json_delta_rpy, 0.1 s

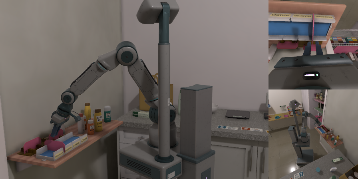R 417 431 1039, 40 22 -89, -51 86 -2, 16. Base. Camera -866 1088 1501, 71 -68 -17, -69 -72 -2

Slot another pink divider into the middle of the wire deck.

{"arm": {"position": {"x": 5.3, "y": 2.2, "z": 4.2}, "rotation": {"roll": -0.9, "pitch": 0.6, "yaw": 4.2}}}
